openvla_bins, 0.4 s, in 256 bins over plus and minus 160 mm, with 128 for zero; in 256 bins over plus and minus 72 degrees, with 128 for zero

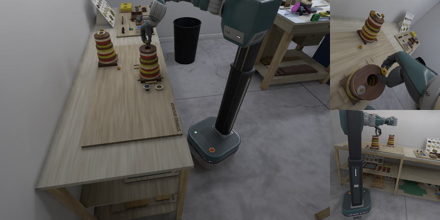R -107 -409 1086, 1 70 71, -59 -57 57, 23, tips 15 28 124, 24 66 126, 6 66 125, -10 43 56, -22 42 51. Base. Camera 1584, -1 -70 -71

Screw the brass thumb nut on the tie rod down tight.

128 128 128 128 128 128 85 128 127 128 128 129 127 128 131 128 128 126 134 128 127 132 128 128 128
